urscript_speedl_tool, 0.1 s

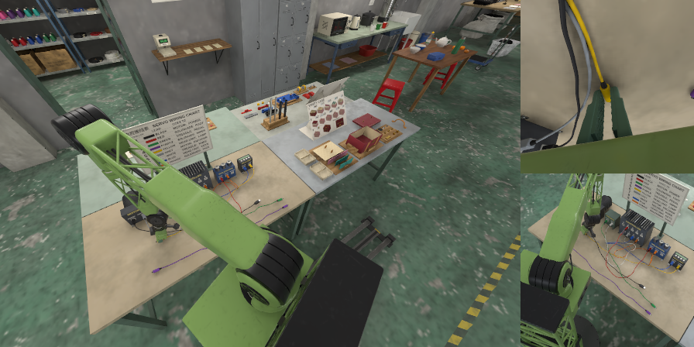R -554 1057 429, -30 94 -17, 48 0 -88, 12. Base. Camera 1062, 0 75 66, 100 0 0

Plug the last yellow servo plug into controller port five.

speedl(in_tool([0.000, 0.000, 0.000, 0.00, 0.00, 0.00]), a=5)
rq_move(255)
set_base([0.000, 0.000, 0.00])
